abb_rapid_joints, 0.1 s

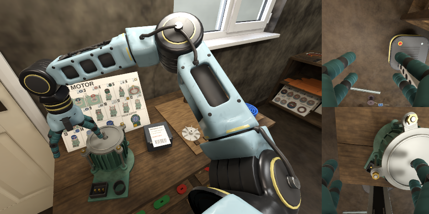R joints 129 24 -126 90 125 -74 153, 501 -114 213, 2 1 -100, -23 -97 -1, 110, tips 18 -64 131, 19 63 131, -19 63 131, -19 -63 132. L joints 129 102 -101 128 -79 115 -60, 303 401 241, 0 0 -100, 0 -100 0, 56, tips 19 36 131, 19 -36 131, -19 -37 131, -19 36 131. Torso joints 620. Base. Head -49 37. Camera 109 -64 574, 52 -60 -61, -76 -65 0
T_ROB_R: MoveAbsJ [128.6,24.4,-126.5,90.1,125.4,-73.8,153.0], vmax, fine, tool0;
T_ROB_R: g_MoveTo 110.4;
T_ROB_R: Set_thumb [18.5,-63.6,131.2];
T_ROB_R: Set_index [18.6,63.0,131.5];
T_ROB_R: Set_middle [-18.6,63.2,131.4];
T_ROB_R: Set_ring [-18.6,-63.3,131.5];
T_ROB_L: MoveAbsJ [128.6,102.1,-101.1,128.3,-78.8,115.4,-60.3], vmax, fine, tool0;
T_ROB_L: g_MoveTo 56.3;
T_ROB_L: Set_thumb [18.8,36.0,131.0];
T_ROB_L: Set_index [18.6,-36.4,130.9];
T_ROB_L: Set_middle [-18.6,-36.5,130.9];
T_ROB_L: Set_ring [-18.6,36.3,131.0];
Set_torso [620.3];
Set_base [0.0,0.0,0.0];
Set_head [-49.4,37.5];

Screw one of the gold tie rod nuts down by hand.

T_ROB_R: g_MoveTo 111.7;
T_ROB_R: Set_thumb [18.5,-66.2,131.1];
T_ROB_R: Set_index [18.6,66.1,130.7];
T_ROB_R: Set_middle [-18.6,66.2,130.7];
T_ROB_R: Set_ring [-18.6,-66.3,130.8];
T_ROB_L: g_MoveTo 56.2;
T_ROB_L: Set_thumb [18.8,36.2,131.0];
T_ROB_L: Set_index [18.6,-36.6,130.9];
T_ROB_L: Set_middle [-18.6,-36.7,130.9];
T_ROB_L: Set_ring [-18.6,36.1,131.0];
Set_base [-0.1,-0.2,0.0];
Set_head [-49.3,37.5];
